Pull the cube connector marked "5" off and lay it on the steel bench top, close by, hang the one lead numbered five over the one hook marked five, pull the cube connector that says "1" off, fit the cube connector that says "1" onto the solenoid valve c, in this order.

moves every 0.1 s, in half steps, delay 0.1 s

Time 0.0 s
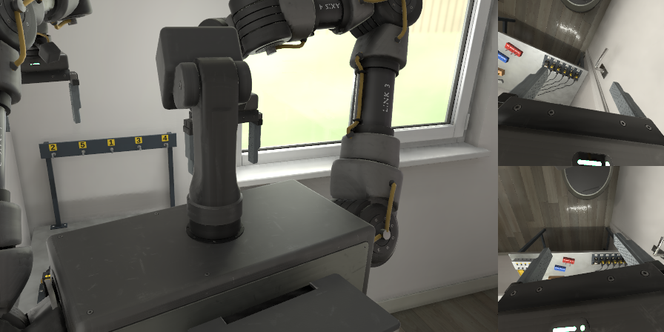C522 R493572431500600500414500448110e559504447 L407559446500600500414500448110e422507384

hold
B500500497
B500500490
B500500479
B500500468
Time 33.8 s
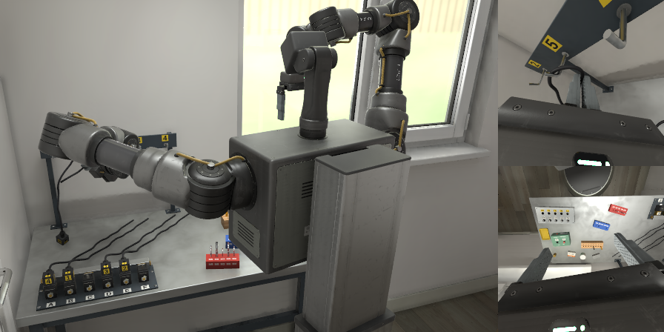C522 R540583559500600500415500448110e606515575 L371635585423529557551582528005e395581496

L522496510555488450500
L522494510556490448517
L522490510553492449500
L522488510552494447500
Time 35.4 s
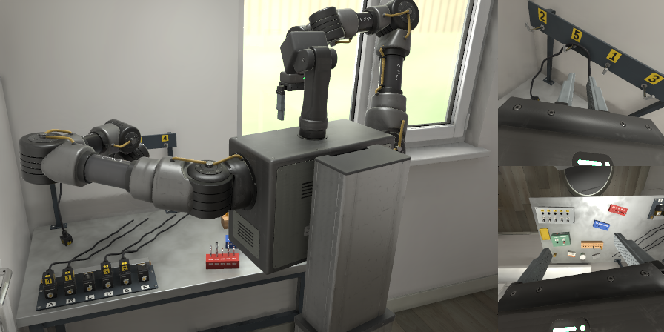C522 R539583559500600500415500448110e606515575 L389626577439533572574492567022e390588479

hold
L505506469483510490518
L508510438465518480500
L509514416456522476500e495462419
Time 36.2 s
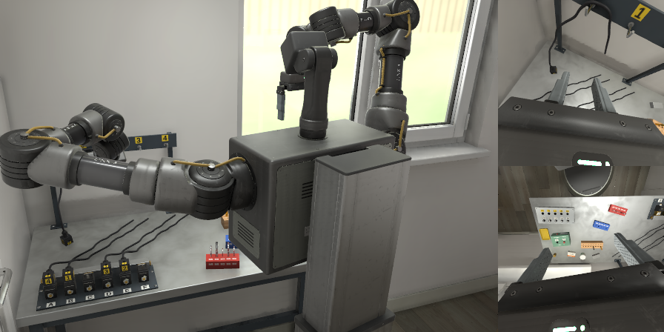C522 R540583558500600500415500448110e606515575 L391631556462569561584498554040e389582462

L483560385451516476500e505496439
L477566380451514476500e507486444
L476570378451514478500e509480456
L477570380453514479500e508484468
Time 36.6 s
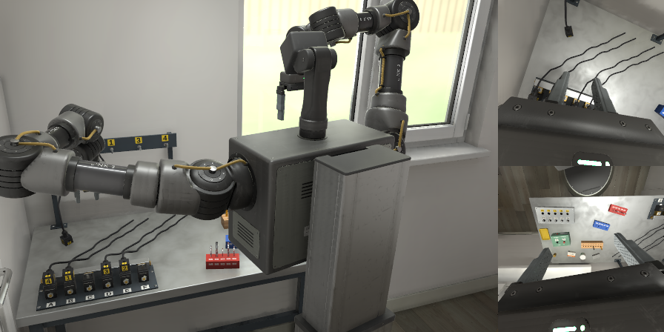C522 R539583558500600500414500448110e606515575 L387643533480590538590501544040e390581449

L476570382454514481500e504496482
L477570389455512482500
L480576401462510483500
L485582430473508488500
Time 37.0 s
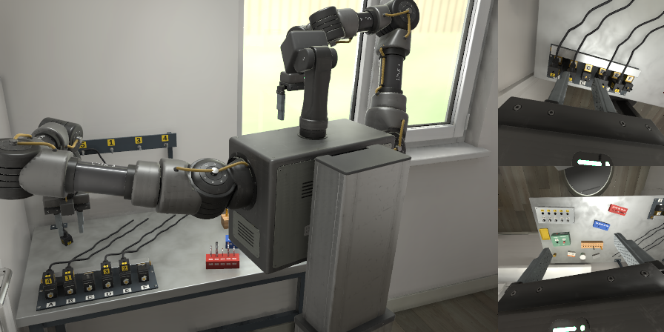C522 R540583559500600500415500448110e606515575 L383658510495599510593501536040e390580444

L491586461485504493500
L496570485492502499500
L500548496
L502522501
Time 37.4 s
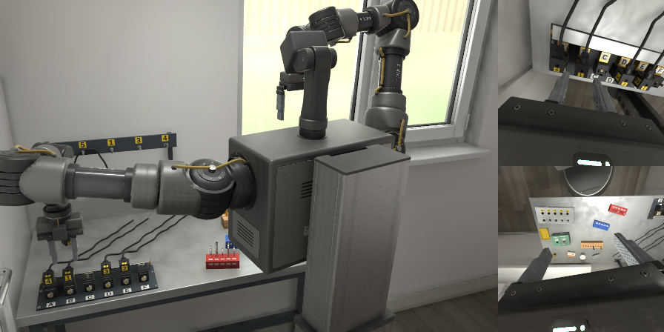C522 R539583559500600500415500448110e606515575 L381673503500600499595500533040e389586446

hold
hold
hold
hold
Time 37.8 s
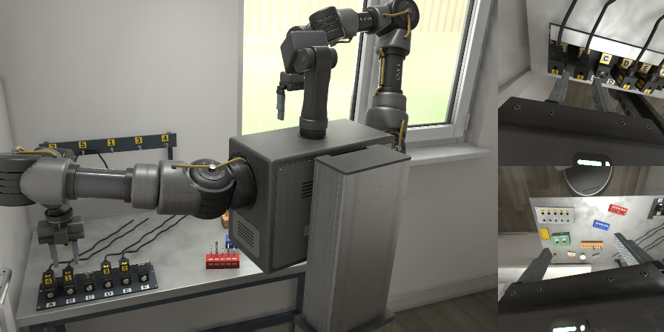C522 R539583559500600500415500448110e606515575 L381675503500600499595500533040e389587447

L500526500
L499550502503500499500
L500560500
L500550500e499512513
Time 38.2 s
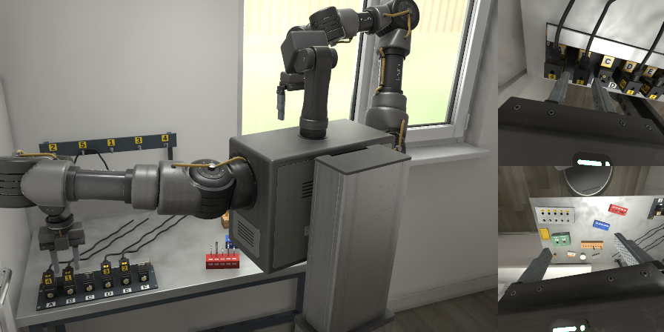C522 R540583559500600500415500448110e606515575 L381681503500600500594500533040e389589447

L500530500
hold
hold
L501500498499500502460
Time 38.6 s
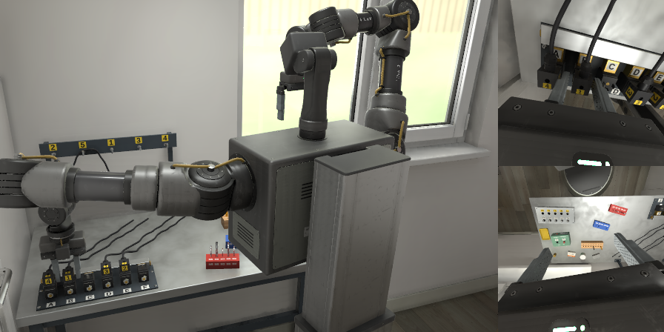C522 R539583559500600500414500448110e606515574 L381687503500600501595500533040e388590449

L500500500
L500500500500500500500
hold
hold
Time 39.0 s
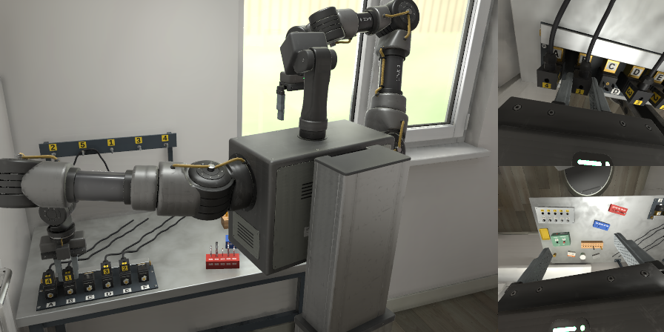C522 R539583559500600500415500448110e606515574 L381687503500600500595500533027e388590449

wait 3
L500494500
L500488500
L500482500
L499474502
L499462502
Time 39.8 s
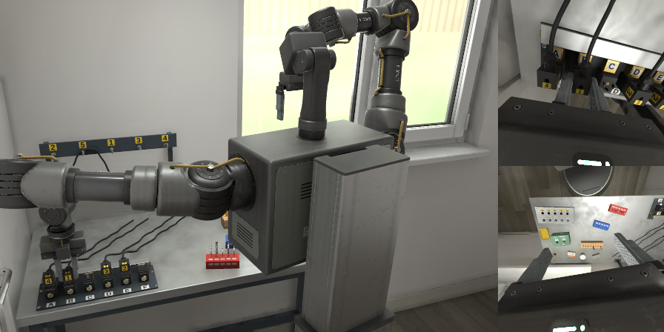C522 R539583559500600500415500448110e606515574 L381687503500600500595500533027e389590449

L500464500
L500478500500500500500
hold
hold
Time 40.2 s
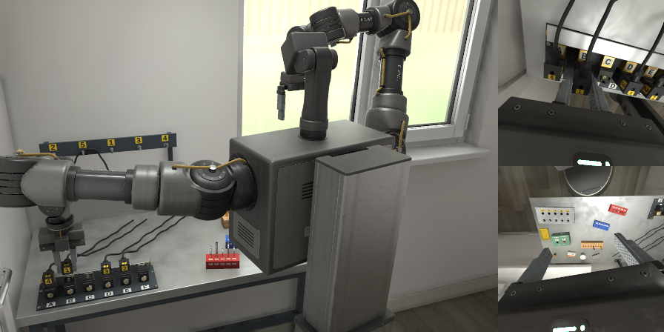C522 R540583559500600500415500448110e606515574 L381680503500600501595500533027e389588447

hold
hold
hold
hold
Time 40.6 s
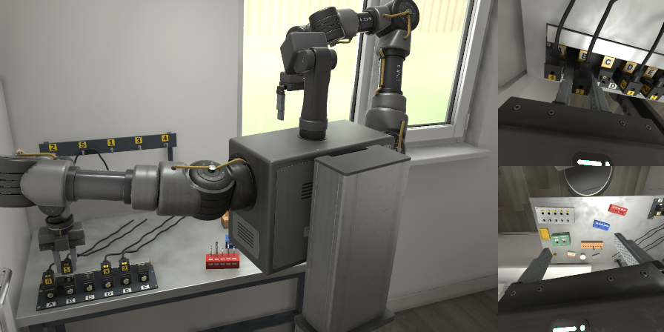C522 R539583559500600500415500448110e606515574 L381680503499600501595500533027e389588447

hold
hold
L502498501
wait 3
L521502507
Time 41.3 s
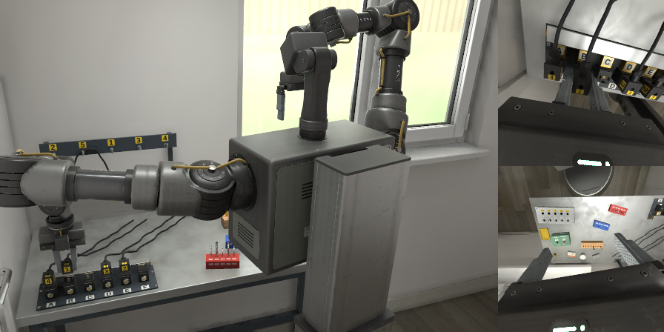C522 R539583559500600500415500448110e606515574 L381680503499600501595500533027e389588447

L542502514
L555502518
L554504517
L538512513
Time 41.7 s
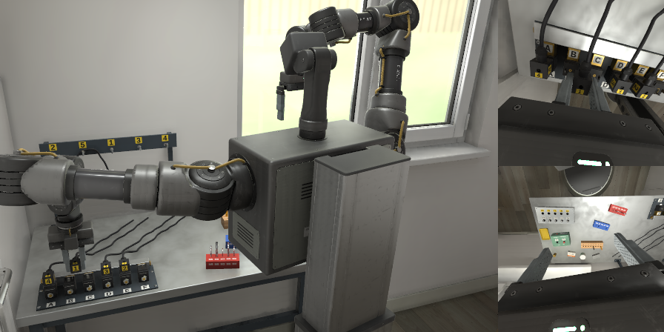C522 R539583558500600500415500448110e606515574 L388680506499600501594501533027e389588449

L521518507
L506514501
hold
L500500500
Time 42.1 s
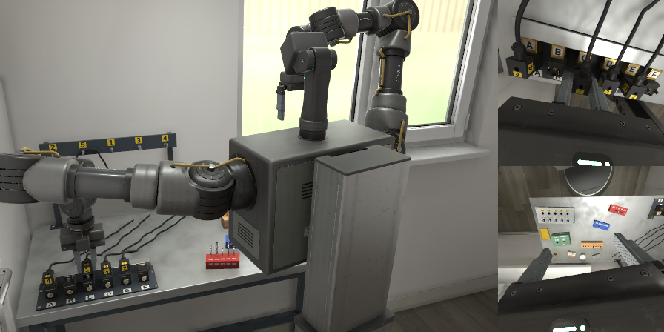C522 R539583559500600500415500448110e606515574 L393683507499600500595500533027e388589452

hold
hold
L502500501
L502504501498500499500
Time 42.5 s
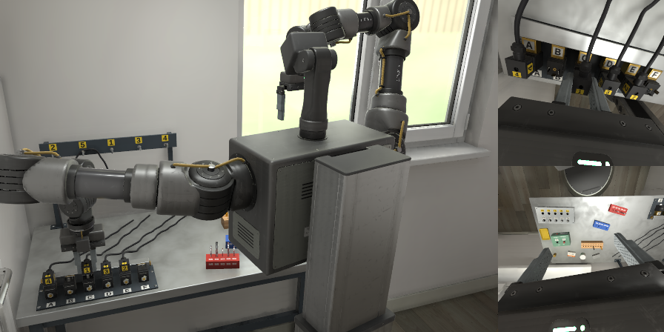C522 R540583559500600500415500448110e606515574 L393683507499600501595500533027e388589452

L500506500
L500508500
L500510500
L500512500
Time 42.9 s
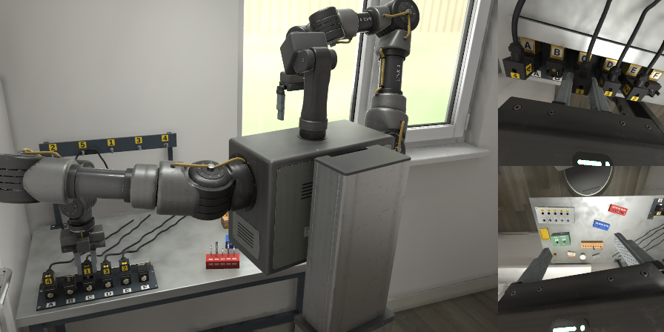C522 R539583559500600500415500448110e606515574 L393684507500600500594500533027e388589453

hold
hold
hold
hold
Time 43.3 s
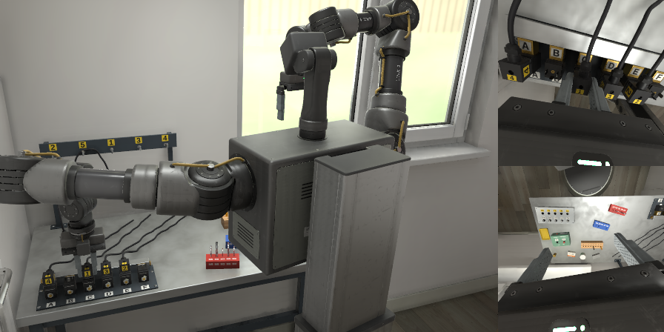C522 R539583559500600500415500448110e606515574 L393686507500600500595500533027e388590453

L502506501
L500514500
L500518500
L500522500
L500524500
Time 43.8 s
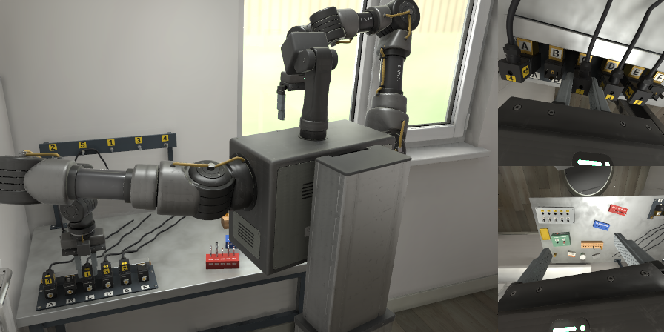C522 R540583558499600500415500448110e606515574 L393686507499600500594501533027e388590454

Le498516499
L500516500
L500508500
L502500501
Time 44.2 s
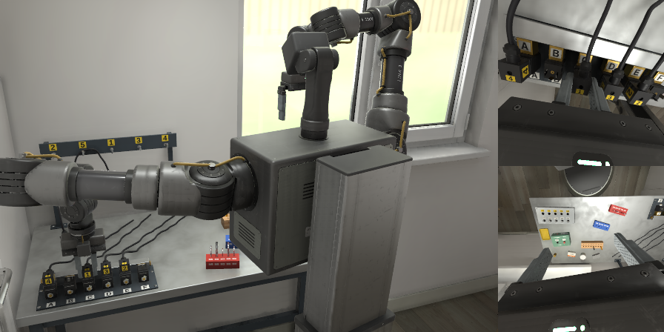C522 R540583558499600500415500448110e606515575 L393687507499600500594501533027e388592453

L502494501
L502492501
hold
hold
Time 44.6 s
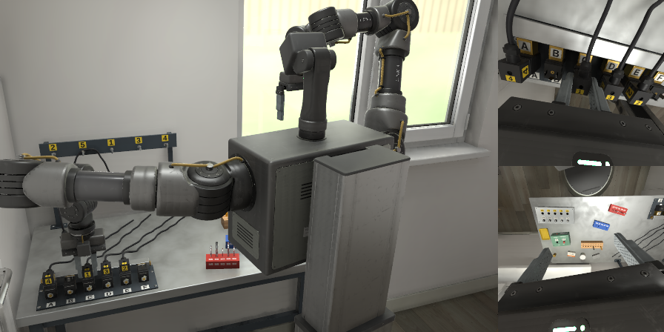C522 R539583559500600500415500448110e606515574 L393687507500600500594500533027e388592453

L502492501500500500513
hold
hold
hold
L498486499
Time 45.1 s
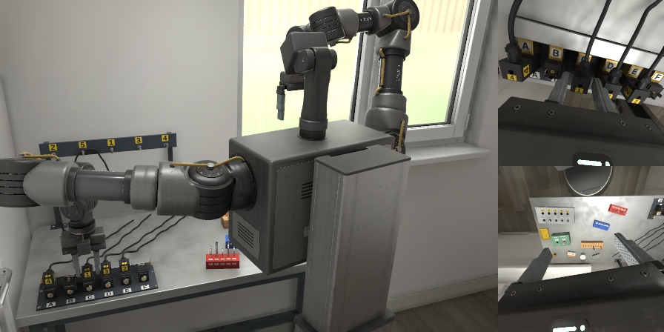C522 R540583559500600500414500448110e606515574 L394685508499600500594500533040e388591453

L498460499
L500436500
L502426501
L503426499e505464494
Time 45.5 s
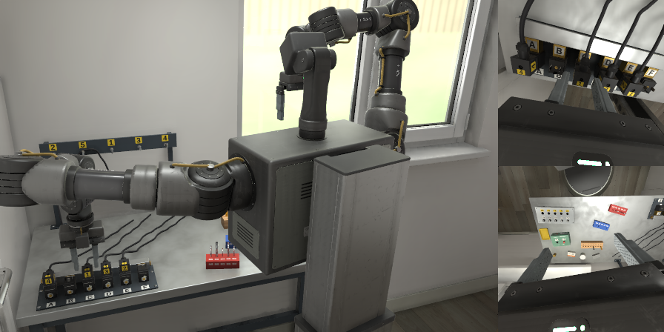C522 R539583559500600500415500448110e606515574 L393679507500600500594500533040e388589451

L500426500e507452494
L500438500499500497500e508452497
L500454500e507464499
L500472500e504478500
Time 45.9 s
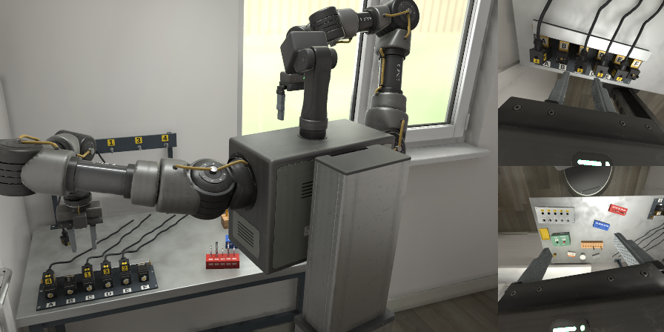C522 R539583559500600500415500448110e606515575 L393664507500600500594500533040e390581449

hold
hold
hold
hold
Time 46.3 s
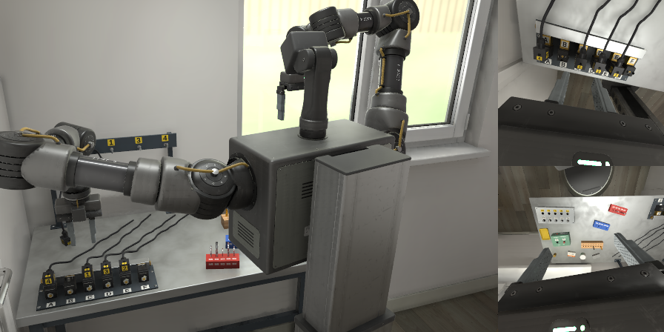C522 R539583559500600500415500448110e606515575 L393661507501600500594499533040e390578449

hold
hold
hold
hold
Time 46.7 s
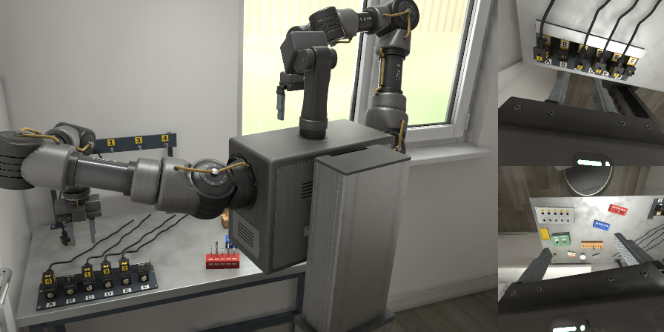C522 R539583559500600500415500448110e606515575 L393661507501600500594499533040e390578449

hold
hold
hold
hold
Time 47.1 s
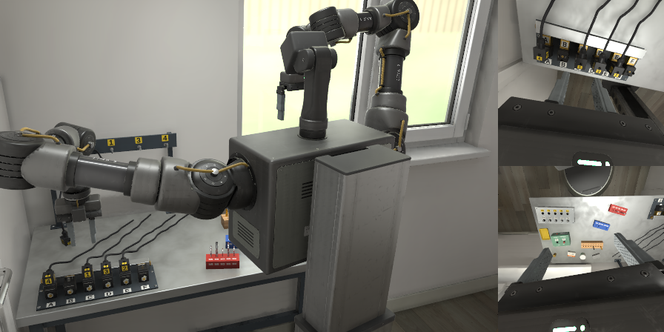C522 R539583559500600500415500448110e606515575 L393661507501600500594499533040e390578449

done
